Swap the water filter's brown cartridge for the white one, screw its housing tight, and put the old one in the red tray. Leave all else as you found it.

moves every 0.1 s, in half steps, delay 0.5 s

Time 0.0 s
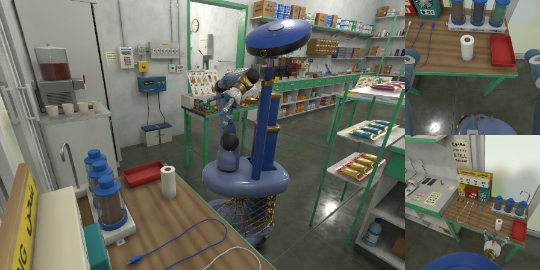C521 R514561469433562459476534591142t500418647i571541647m429541647e531545568

hold
R500498500t500506500i495497500m505497500
Rt500512500i490494500m510494500
R500498500t500511500i490494500m510494500
Rt500509499i491495499m509495499
Rt500506500i491495500m509495500
Rt500505500i490495500m510495500
Rt500506500i490494500m510494500
Rt500507500i490494500m510494500
Rt500508500i490494500m510494500
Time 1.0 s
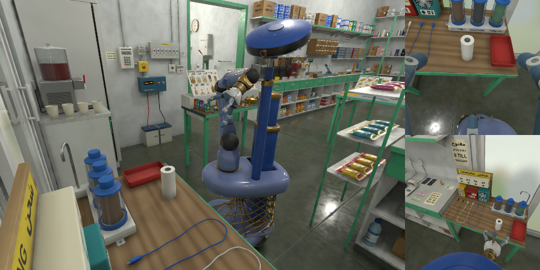C521 R514560469433562459476534591123t500430647i560535647m440535647e531545568

Rt500508500i490494500m510494500
Rt500508500i490494500m510494500
Rt500508500i496497500m504497500
R500498500t500508500i496497500m504498500
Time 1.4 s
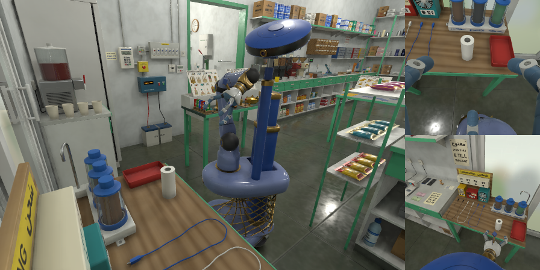C521 R514560469433562459476534591100t500438647i548528647m452528647e531545568

R500492500t500511500e500494500
R500484500t500505499i491495498m509495498e500484500
R500476500t500501500i499500500m501499500e500474500
R500468500t500503500e500466500
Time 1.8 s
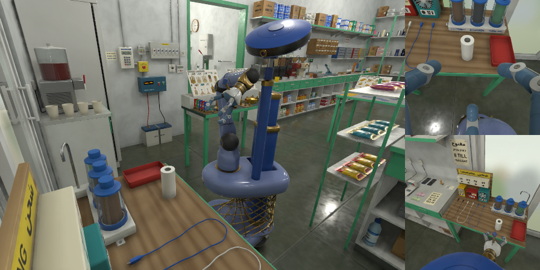C521 R514560469433562459476534591075t500448647i537521647m463521647e531545568

R500462500t500513497i488493496m512493496e500462500
R500454500t500501500i501501500m499501500e500460498
R500448500t500499501e500458498
R500452500e502458498
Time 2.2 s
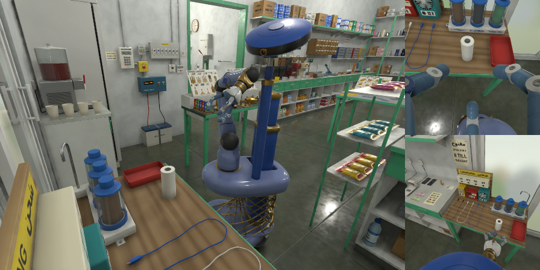C521 R514558469433562459476534591060t500458646i531518646m469518646e531542568

R500458500e500460500
R500462500e500460500
R500462500e500460502
R500458500e500460500
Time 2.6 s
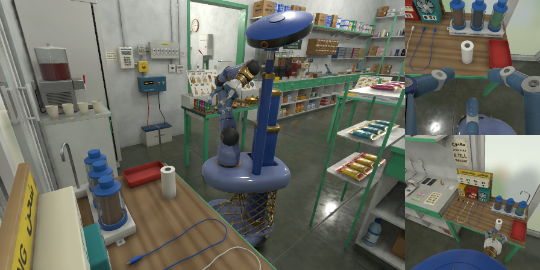C521 R514549469434562459476534591052t500463646i528516645m472516645e531534568

R500460500e500460500
R500460500e500460500
R500460500e500460500
R500460500e500460500
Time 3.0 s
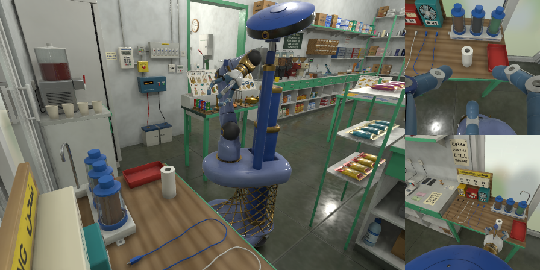C521 R514539469433562459476534591061t500461647i533519646m467519646e531525568

R500458500e500460500
R500460502e500460500
R500462500e500460502
R500460500e500458500
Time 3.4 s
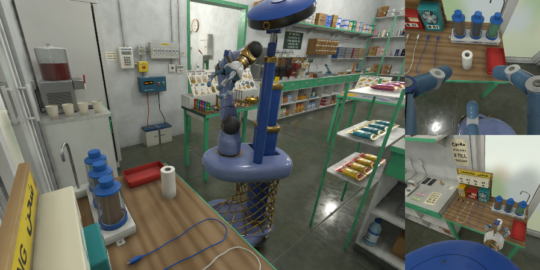C521 R514530469433562459476534591061t500461647i533519646m467519646e531516568

R500456500e500458500
R500456500e500458500
R500458500e500458500
R500460500e500458500
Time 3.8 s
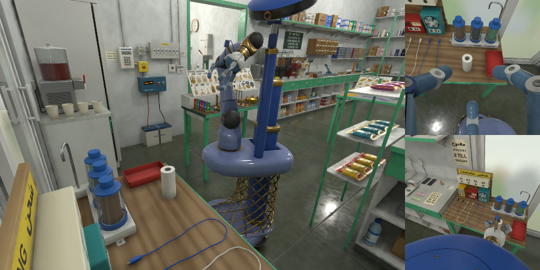C521 R514522469433562459476534591061t500461647i533519646m467519646e531507568

R500458500e500458500
R500458500e500460500
R500460500e500460500
R498462500e500460502
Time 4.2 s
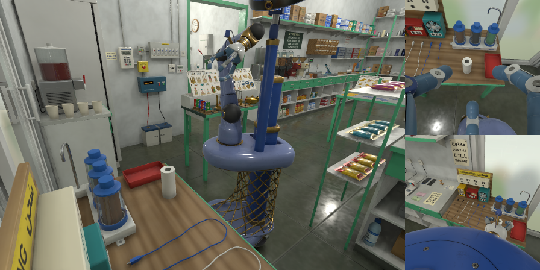C521 R515512469434562459476534591061t500461647i533519646m467519646e531498568

R498460500e500460500
R500460500e500460500
R502466500e500460502
R500476500e497466504
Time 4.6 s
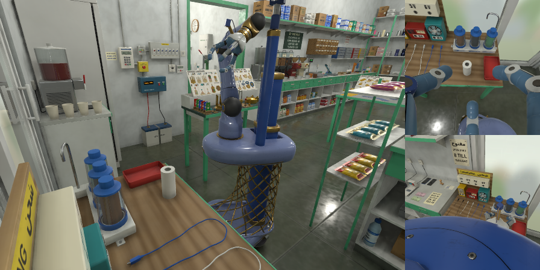C521 R515503469433562459476534591061t500461647i533519646m467519646e531489568

R500486500e498480502
hold
R500498500
hold
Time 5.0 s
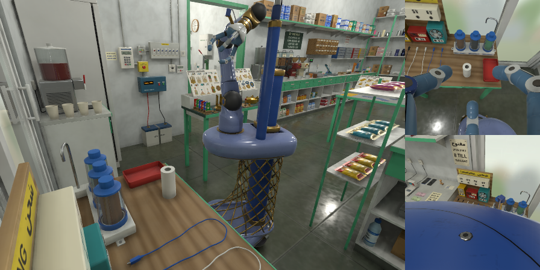C521 R514495469433562459476534591061t500461647i533519646m467519646e531480568

hold
hold
B501504502
B501510507
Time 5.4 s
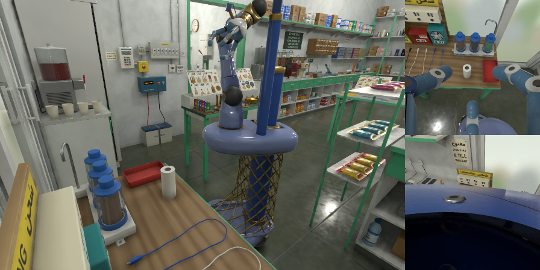C521 R514492469433562459476534591061t500461647i533519646m467519646e531477568

B502517511
B503523515
B504530519
B504535522
B505540525
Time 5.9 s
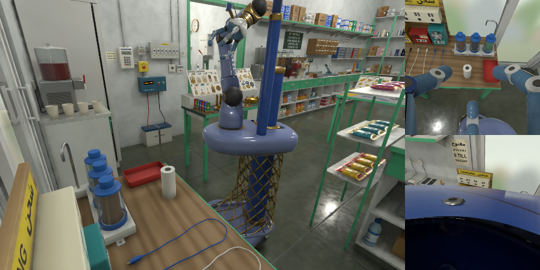C521 R515492467434562458475534590061t500461647i533519646m467519646e531477566

B505544528
B505548531
B506552533
B506554534
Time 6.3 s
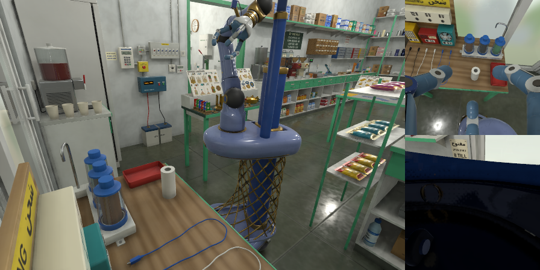C521 R520492452436562454470534589061t500461647i533519646m467519646e530477552

B506555534
B506556535
B506555535
B506553534
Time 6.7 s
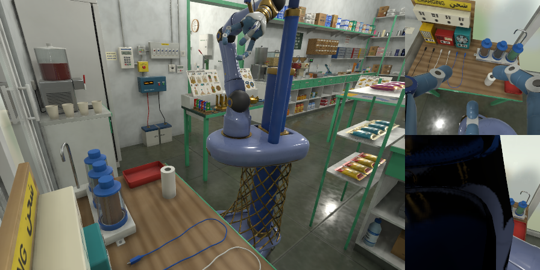C521 R529492428441562449462534586061t500461647i533519646m467519646e530477528

B506551532
B506549531
B505544528
B505540525
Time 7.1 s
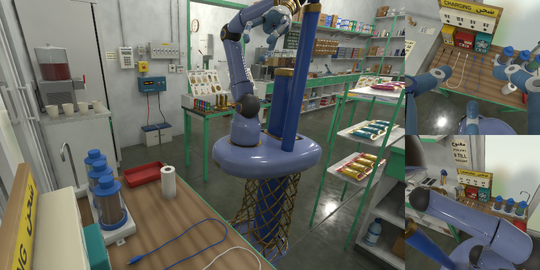C521 R542492401447562443453534581061t500461647i533519646m467519646e533477501

B504535522
B503529518
B503522514
B503516510
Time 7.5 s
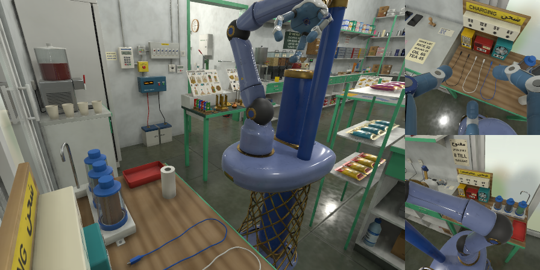C521 R556492379452562438446534577061t500461647i533519646m467519646e537477478

B501509506
hold
hold
hold
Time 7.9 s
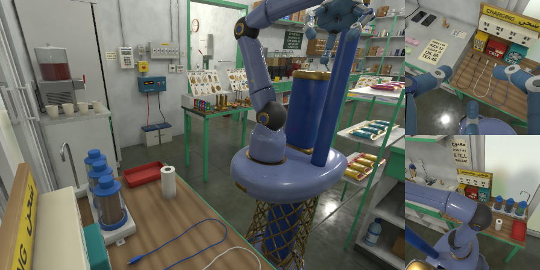C521 R566492366456562435441534573061t500461647i533519646m467519646e541477464

hold
hold
hold
hold
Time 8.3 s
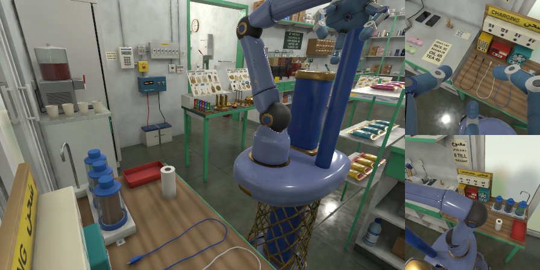C521 R568492365456562435440534573061t500461647i533519646m467519646e542477462

hold
hold
R497498493498500500500
R490494482492502499500
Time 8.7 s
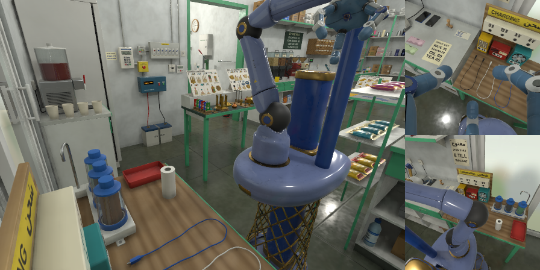C521 R568492364456562435440534573061t500461647i533519646m467519646e542477462

R482490471486506500500
R476486458480508499500
R467482447476506501500
R459476437471506502500e517498509
R449472434467506501500e523498509
R444470429463504503500e523498509
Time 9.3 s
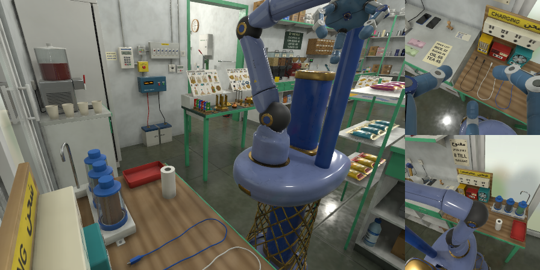C521 R566491362456560433442537572061t500461647i533519646m467519646e543477462

R438472428463500507500e523496507
R435474432464496509500e525496508
R432480438468492510500e529498506
R433494444474486510500e531498507
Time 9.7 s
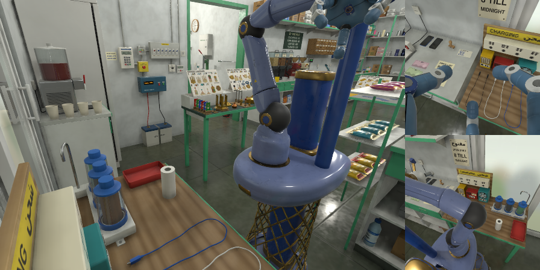C521 R558487349451547426445550567062t500461647i533520646m467520646e547476462

R434514452480480509500e532496505
R438536467491476505500e532496503
R444564482504472501500e533496499
R446594496515472494500e531494492
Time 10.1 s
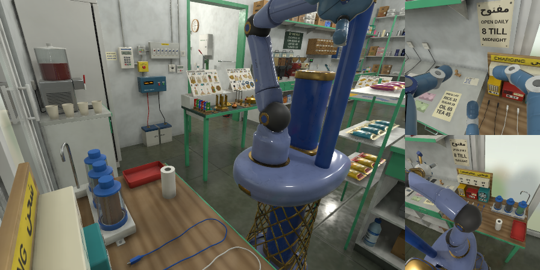C521 R544480334450524417443563553062t500461647i533520646m466520647e552475463

R433618500527478480500e530484462
R405626486534492462500
R382626479535508451500
R372628489538520449500
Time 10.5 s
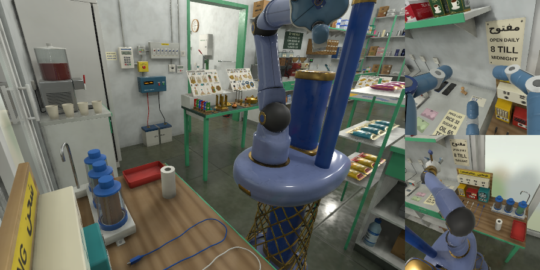C521 R531485324462513409433564537062t500461647i533520647m466520647e560474462

R373626510539526451500
R375622522539530455500
R378614531536536459500
R369584542530544460500
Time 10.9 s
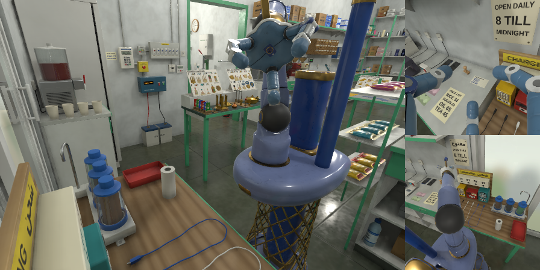C521 R514510322477537410442569543062t500461647i534520647m466520647e564469445

R353548549522554459500
R352528559520560460500
R364528571522562463500
R381532580521562465500
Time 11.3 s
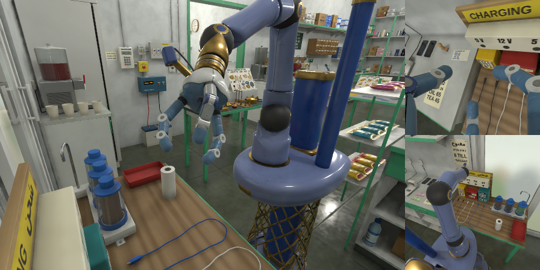C521 R486538325481568429479568571062t500461647i534520647m466520647e556471416

R399536584523560469500e416562466
R414540589524556473500e418560482
R431540587524552475500
R445540583523550479500
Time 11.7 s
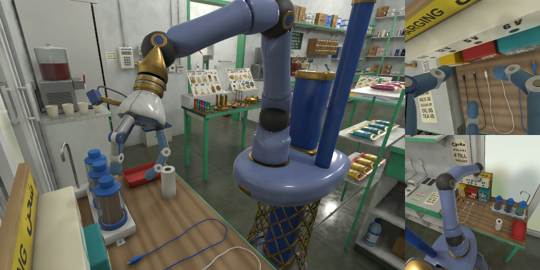C521 R456550338481585451530553579062t500461647i534520647m466520647e539482396

R457538577521544483500
R468532568518538484500
R478528557518532486500
R483524546516526490500
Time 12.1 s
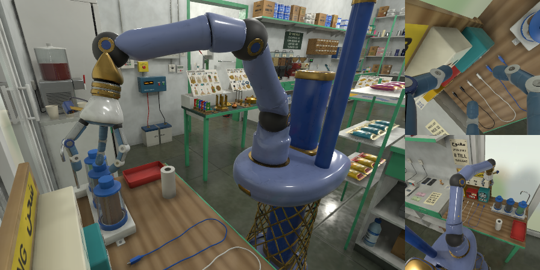C521 R435558358487596474572527563062t500461647i534520647m466520647e520496391

R489518535511520494500
R492512525507514495500
R498506512
hold
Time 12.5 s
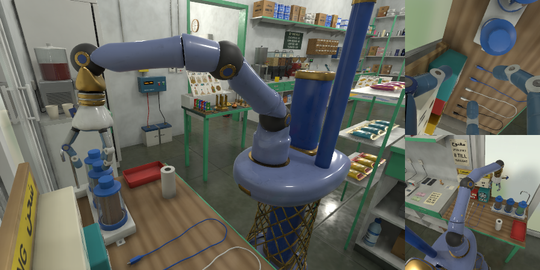C521 R427566375495600492592507539062t500461647i534520647m466520647e509506392

hold
hold
hold
R497500506502504500500t500501500i499499500m501499500
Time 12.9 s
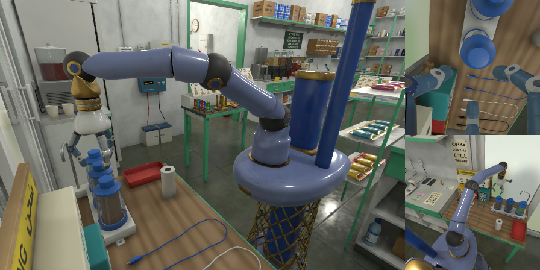C521 R424570382500600500596500527062t500461647i534520647m466520647e505511393

R496500512502510500500
R496504514500514500500
R498508514498516500500
R498522512500512500500e501508492
R499536508
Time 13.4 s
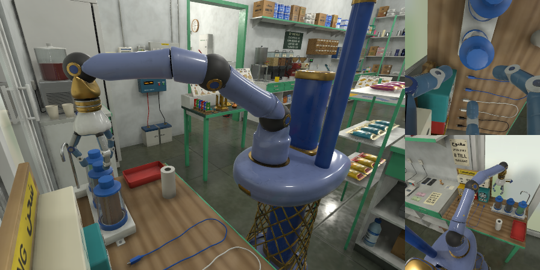C521 R425570382500600500596500527062t500461647i533520647m466520647e505511393

R499552504
R500560500t500501500i499500500m501500500
R500554500
R500544500t500503500i498499500m502499500
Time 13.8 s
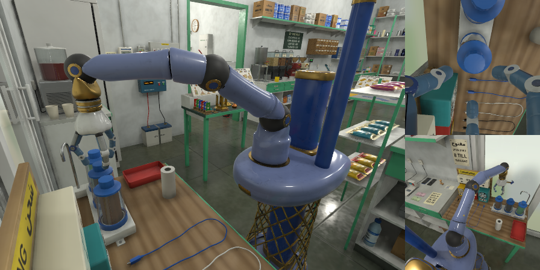C521 R424571385500600500599500517060t500462647i533519647m467519647e505511393

R500534500t500508500i493496500m507496500
R500524500t500513500i490494500m510494500
R502512500t500513500i490494500m510494500
Ri490494500m510494500
